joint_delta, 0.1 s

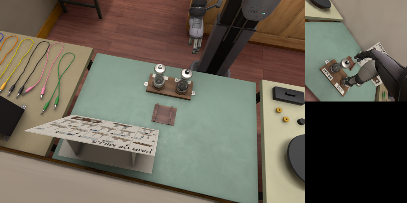R joints 169 -3 -35 122 61 -38 -86, 428 -290 297, 0 2 -100, 99 14 0, 65, tips 12 0 104, 20 78 105, 5 78 105, -8 33 55. Torso joints 807. Base. Camera 992 -359 897, -40 -7 -91, -21 98 2

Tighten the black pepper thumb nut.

done
